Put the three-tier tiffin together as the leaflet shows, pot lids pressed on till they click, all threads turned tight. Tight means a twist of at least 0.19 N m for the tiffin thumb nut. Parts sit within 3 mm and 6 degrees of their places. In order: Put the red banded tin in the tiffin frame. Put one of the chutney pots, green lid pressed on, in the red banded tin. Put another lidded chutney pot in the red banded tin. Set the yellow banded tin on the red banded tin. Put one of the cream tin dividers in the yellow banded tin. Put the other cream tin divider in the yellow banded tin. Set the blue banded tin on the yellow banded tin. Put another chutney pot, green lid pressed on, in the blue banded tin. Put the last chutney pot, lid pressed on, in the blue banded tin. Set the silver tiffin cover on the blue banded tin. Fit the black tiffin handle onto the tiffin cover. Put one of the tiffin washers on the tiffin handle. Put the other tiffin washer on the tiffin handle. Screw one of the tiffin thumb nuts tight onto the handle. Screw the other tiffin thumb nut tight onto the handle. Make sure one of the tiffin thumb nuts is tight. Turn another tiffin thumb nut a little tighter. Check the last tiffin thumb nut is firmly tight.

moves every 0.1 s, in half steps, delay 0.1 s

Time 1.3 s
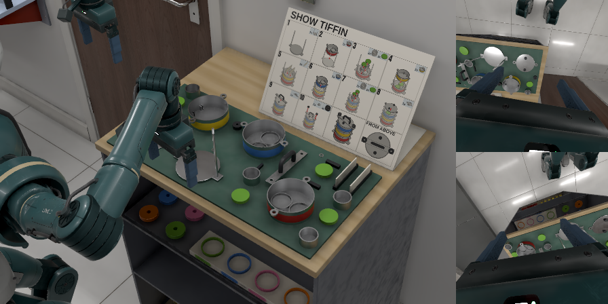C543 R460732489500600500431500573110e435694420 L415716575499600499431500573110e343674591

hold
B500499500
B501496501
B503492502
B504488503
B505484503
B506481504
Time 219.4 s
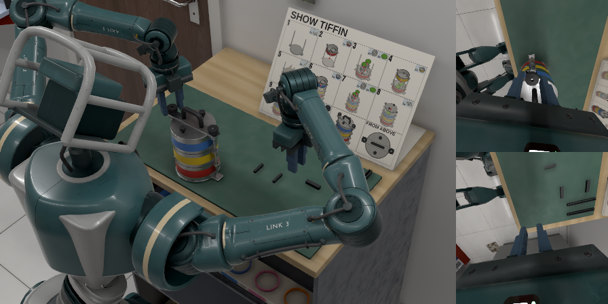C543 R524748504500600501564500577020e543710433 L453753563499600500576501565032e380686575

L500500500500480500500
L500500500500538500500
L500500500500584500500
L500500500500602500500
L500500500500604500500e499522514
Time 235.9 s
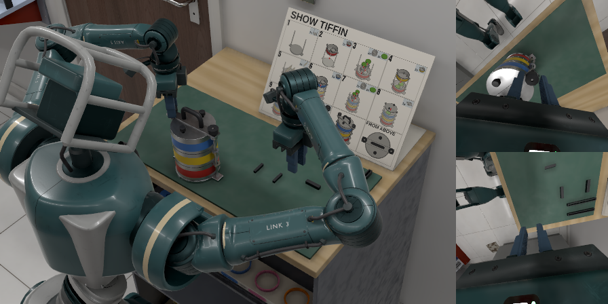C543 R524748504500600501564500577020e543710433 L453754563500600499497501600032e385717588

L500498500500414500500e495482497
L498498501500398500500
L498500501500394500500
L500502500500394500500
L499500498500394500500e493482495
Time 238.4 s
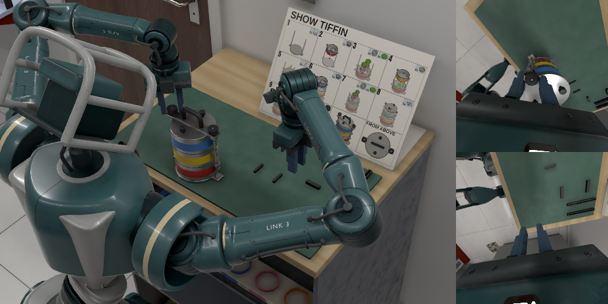C543 R524748504500600501564500577020e543710433 L453754563500600500597501525032e380692579

L502500499500394500500
L500500500500402500500
L500500500500438500500
hold
L500500500
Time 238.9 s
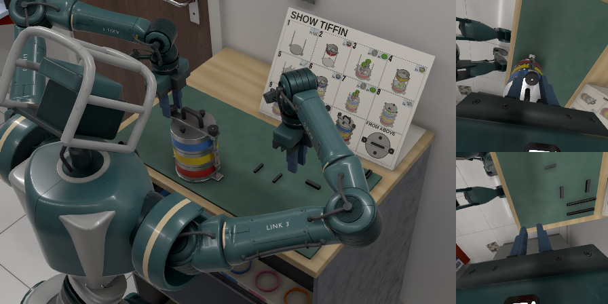C543 R524748504500600501564500577020e543710433 L453754563499600500559500581032e380687575

L500500500500500500482
hold
hold
hold
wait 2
L500500500500534500500
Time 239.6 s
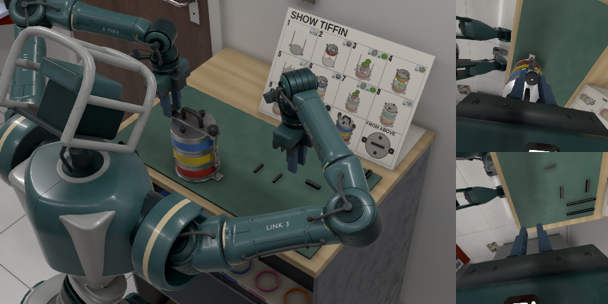C543 R524748504500600501564500577020e543710433 L453754563499600500559501581026e380687575

L500502500500568500500
L500504500500580500500e499516511
L500504500500580500500
L500506500500576500500
L500506500500572500500
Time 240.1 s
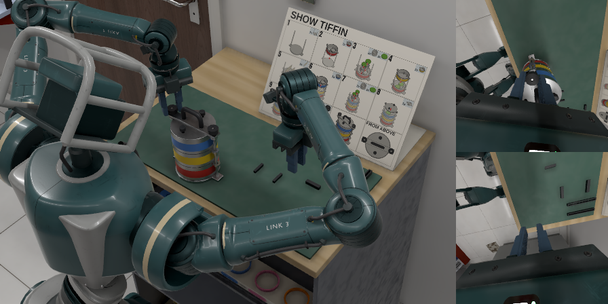C543 R524748504500600501564500577020e543710433 L453754563500600500597500524026e380691578

L500506500500570500500
L500506500500570500500
L500506500500572500500
L500506500500570500500
L501506502500550500500e503506503
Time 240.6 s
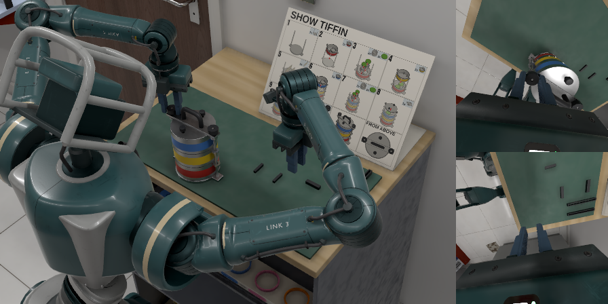C543 R524748504500600501564500577020e543710433 L453754563500600499592500460026e380697581

L501506502500532500500
L501506502500526500500
L501506502501524502500
L501506502501522502500
L501506502500526500500
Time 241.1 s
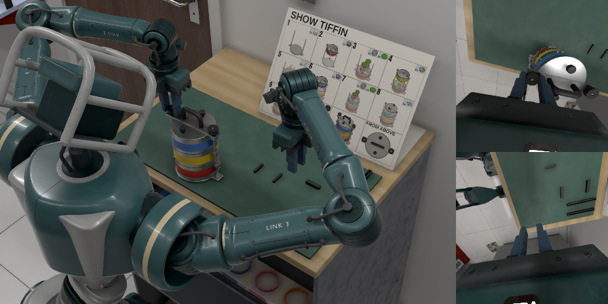C543 R524748503500600501564500577020e543710433 L453754563500600499576500435026e380697582

L501506502500542500500
L500506500500560500500
L500506500500570500500
L501506502500570500500
L503506500500570500500
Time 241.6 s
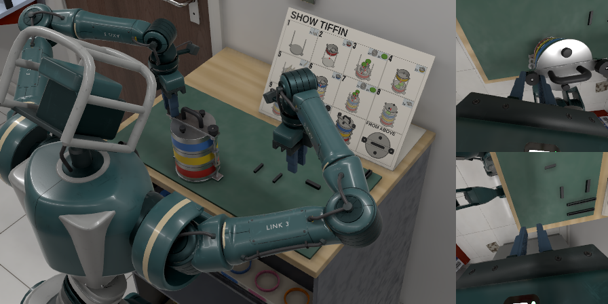C543 R524748504500600501564500577020e543710433 L453754563500600499534499406026e381701583

L503506500500570500500e503508503
L502506499500570500500
L502506499500570500500
L502506499501572502500
L502506499501570502500
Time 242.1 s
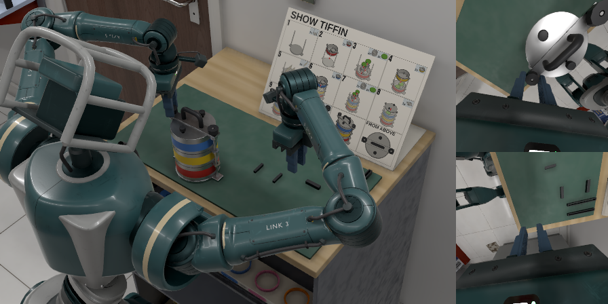C543 R524748504500600501564500577020e543710433 L453754563499600499469499405026e381704585

L502506499500570500500
L502506499500572500500
L502506499500572500500e501510504
L502506499500570500500
L502506499500570500500
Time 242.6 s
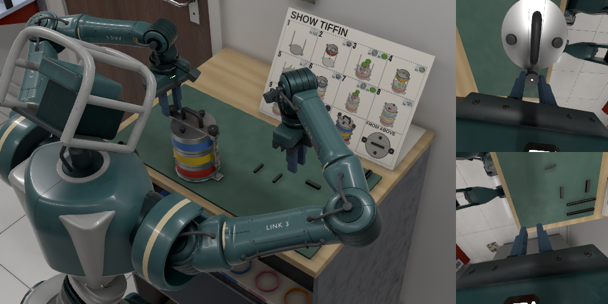C543 R524748504500600501564500577020e543710433 L453754563499600500417499444026e382707586

L502506499500572500500
L502506499500572500500
L502506499500572500500e504508502
L502506499500570500500
L502506499500570500500
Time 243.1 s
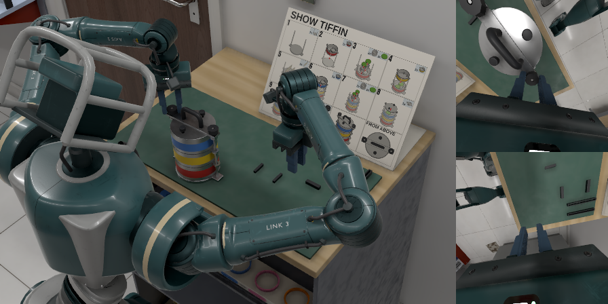C543 R524748503500600501564500577020e543710433 L453754563500600500400500507026e383710587

L500504500500572500500
L500504500500570500500
L500500500500478500500
L500500500
hold
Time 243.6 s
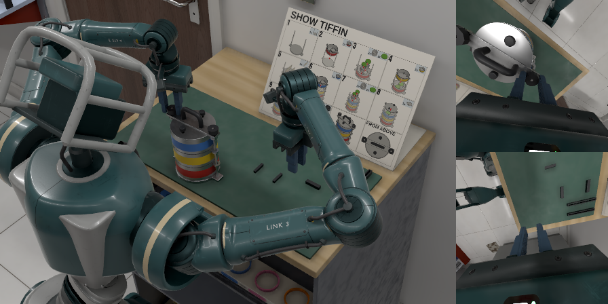C543 R524748504500600501564500577020e543710433 L453754563500600500403500523026e383712587

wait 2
L500502500
L500506500500502500500
L500506500500510500500
L500506500500516500500
L500506500500512500500
hold
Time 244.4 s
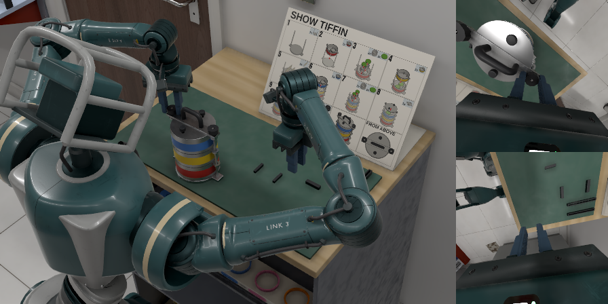C543 R524748504500600501564500577020e543710433 L453754563500600500405500530026e383712587

hold
L500506500500534500500e500500500
L500506500500566500500
L500506500500578500500
L500506500500578500500
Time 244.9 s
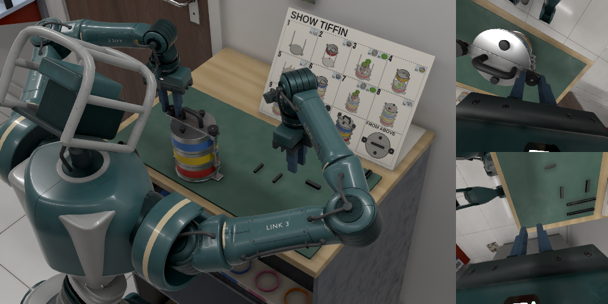C543 R524748504500600501564500577020e543710432 L453754563500600500423500563026e384714588

L500504500501578502500
L500504500501580502500
L500500500499480498500
L500500500499446498500
hold
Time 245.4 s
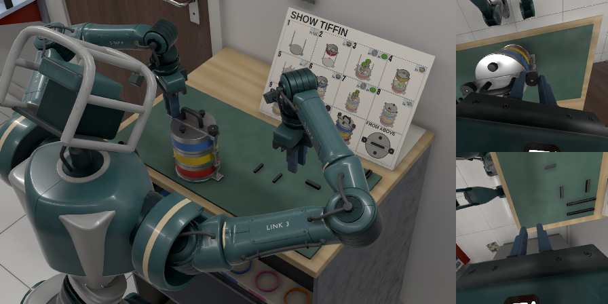C543 R524748504500600501564500577020e543710432 L453754563500600500436500577026e384715588

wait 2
L500502500
L500504500499502498500
L500506500500510500500
L500506500500516500500
L500506500500512500500
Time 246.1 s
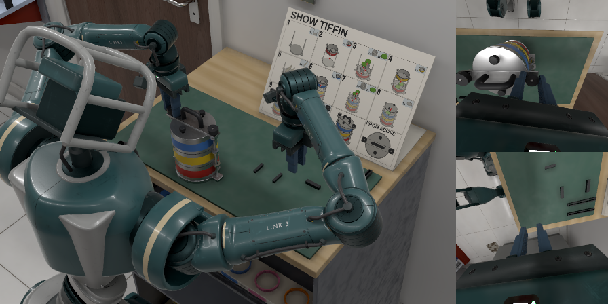C543 R524748504500600501564500577020e543710433 L453755563500600500441500580026e384716588

hold
hold
L500502500
L500500500500502500510
L500500500500502500506
L500500500500500500500
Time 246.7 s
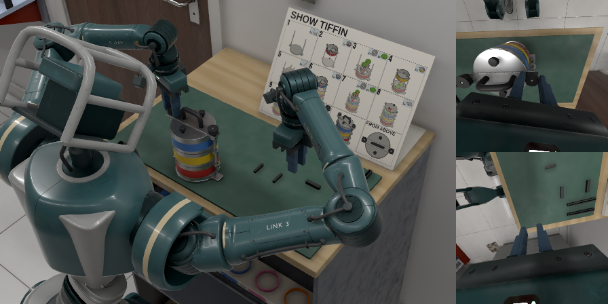C543 R524748504500600500564500577020e543710432 L453755563500600500443500582032e384716588

L500500500500494500500
L500500500500484500500e496490498
L500500500499450498500
L500498500499414498500
L498500501500398500500
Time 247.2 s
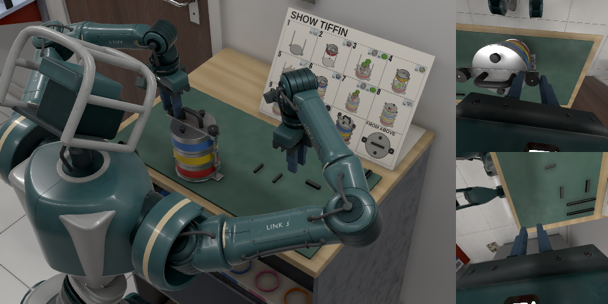C543 R524748504500600501564500577020e543710433 L453755563501600500422501563032e384714588

L500500500500396500500e496482495
L500500500499396498500
L500498500499398498500
L500500500499396498500e493482495
L500500500499402498500
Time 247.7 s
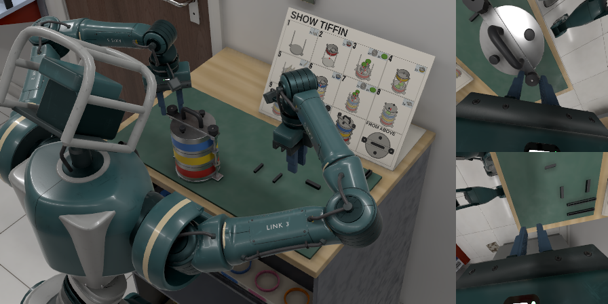C543 R524748504500600500564500577020e543710433 L453754563500600500408500461032e382709587

L500500500500440500500
hold
L500500500500498500500
L500500500500500500482
hold
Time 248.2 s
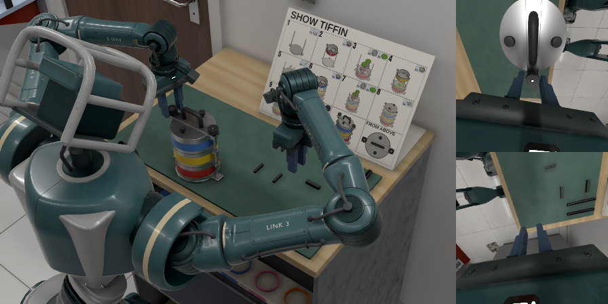C543 R524748504500600501564500577020e543710433 L453754563500600500422500438031e382708586

L500500500
hold
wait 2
L501502502
L501504502500506500500
L501506502500538500500
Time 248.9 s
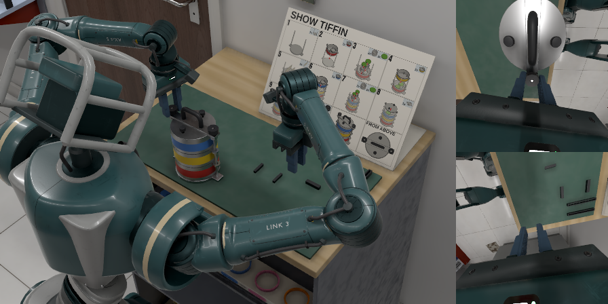C543 R524748504500600501564500577020e543710433 L453754563500600500421500438025e382708586

L501506502500572500500
L501506502500588500500e503512503
L501506502500588500500
L500500500500466500500
hold
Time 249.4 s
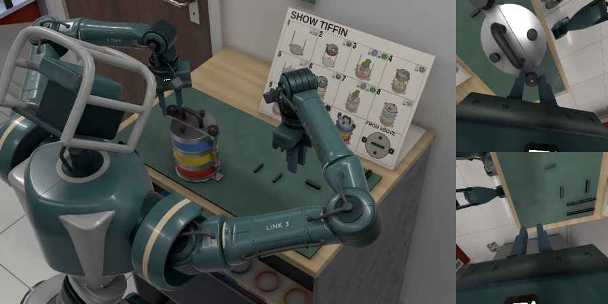C543 R524748504500600501564500577020e543710432 L453755563500600499401500489026e382711587

hold
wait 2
L501502502
L501504502500502500500
L500506500500510500500
L500506500500516500500
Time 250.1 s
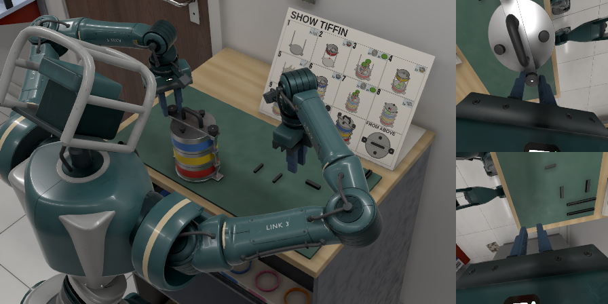C543 R524748503500600501564500577020e543710433 L453755563500600500407500463026e382710587

L500506500500512500500
hold
hold
L501506502500540500500
L501506502501576502500
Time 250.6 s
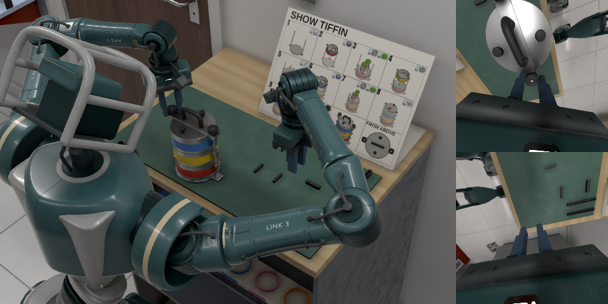C543 R524748504500600501564500577020e543710433 L453755563500600500402500479026e383711587

L501506502501588502500
L501506502501590502500
L500504500500590500500e504510502
L500500500500500500500
hold
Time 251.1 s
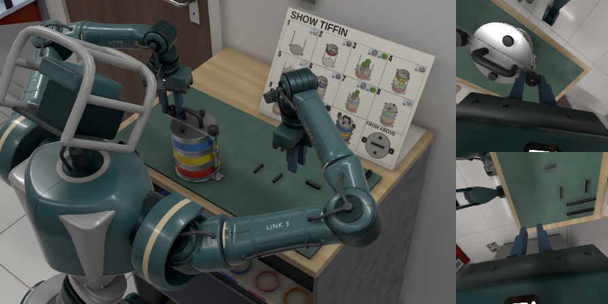C543 R524748504500600501564500577020e543710432 L453755563500600500410500543026e383714588

hold
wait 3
L500502500
L500506500500502500500
L500506500500508500500
L500506500500516500500
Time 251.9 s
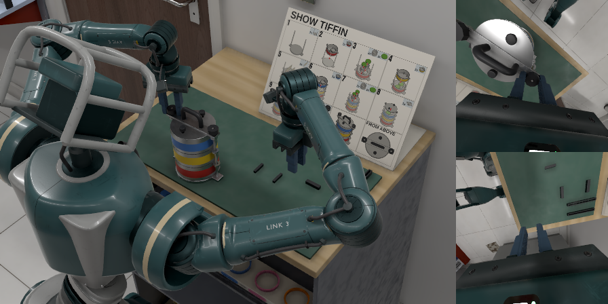C543 R524748504500600501564500577020e543710433 L453755563500600500404500529026e383714588

L500506500500514500500
hold
hold
L500506500500538500500
L500506500501574502500
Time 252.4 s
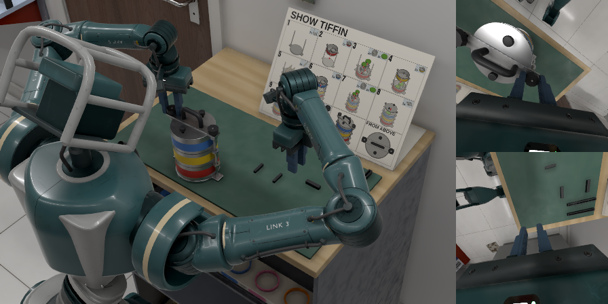C543 R524748503500600501564500577020e543710432 L453755563500600500410500544026e384714588

L500506500501588502500
L500506500501588502500
L498504501500566500500
L500500500500490500500
L498500501
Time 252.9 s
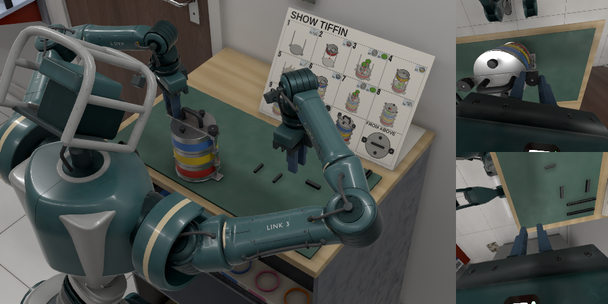C543 R524748504500600501564500577020e543710432 L454755563501600500437500578026e385717589

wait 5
L500502500
L500506500500502500500
L500506500500508500500
L498506501500516500500
L498506501500514500500
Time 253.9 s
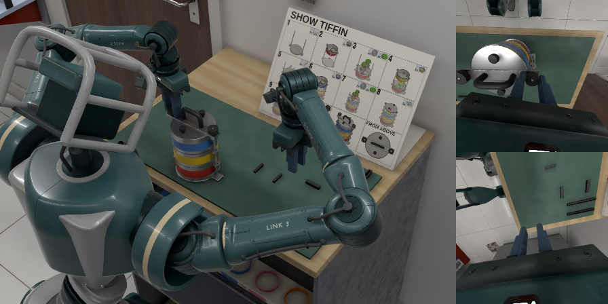C543 R524748504500600501564500577020e543710433 L454755563501600500441500581026e385717589

hold
hold
L498506501500528500500
L498506501501554502500
L498506501501564502500e503504500
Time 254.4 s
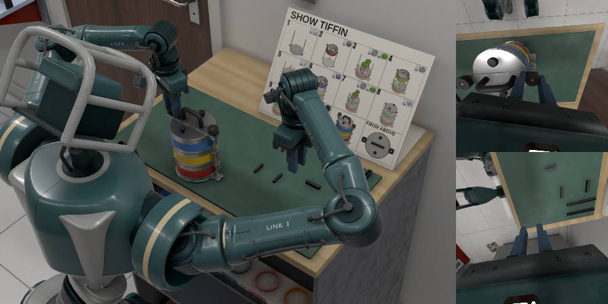C543 R524748503500600501564500577020e543710432 L454755563501600500459500591026e385719589

L498506501501564502500
L496506501501550502500
L496506501501534502500
L495506504501526502500
L495506504501524502500
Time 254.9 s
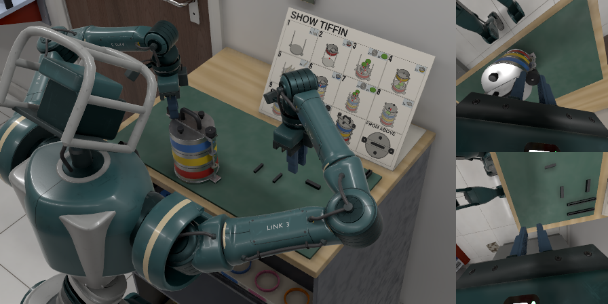C543 R525748503500600501564500577020e543710432 L454755563501600500496500600025e386719589

L495506504501524502500
L497506503501522502500
L498500501500500500500
hold
L498500501500496500500
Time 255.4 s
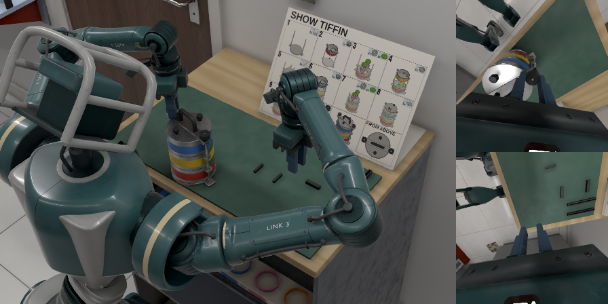C543 R524748504500600501564500577020e543710433 L454755563501600500506500600025e386720589

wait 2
L498504501
L498506501500500500500
L500506500500508500500
L500506500500516500500
hold
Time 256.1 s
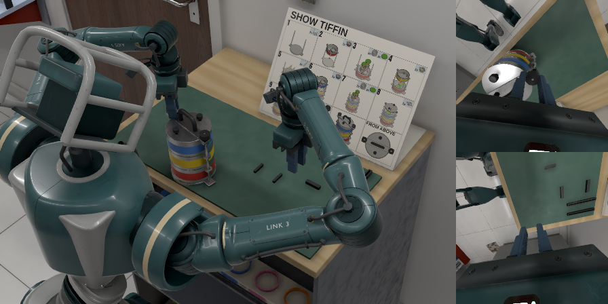C543 R524748504500600501564500577020e543710433 L454755563501600499511501599025e386720589

L498506501500508500500
L500500500500500500500
hold
hold
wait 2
L500500500500500500510
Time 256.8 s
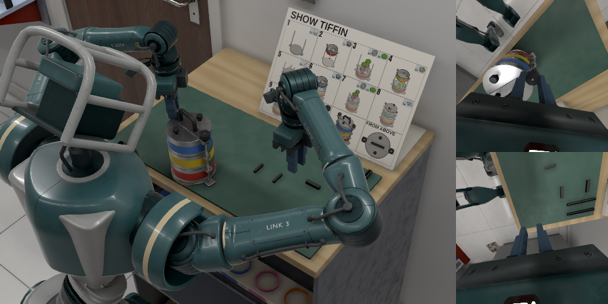C543 R524748504500600501564500577020e543710433 L454755563501600499511501599025e386720589

L500500500500500500508
hold
hold
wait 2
L500484500
L500464500
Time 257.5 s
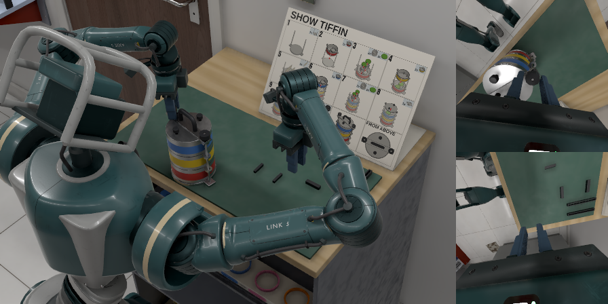C543 R524748504500600501564500577020e543710433 L454755563501600499511501599033e386720589

L502444499500498500500e506464492
L503438497500494500504e507446486
L506452495500488500500e505454488
L509474492500482500500
L511490491500478500500
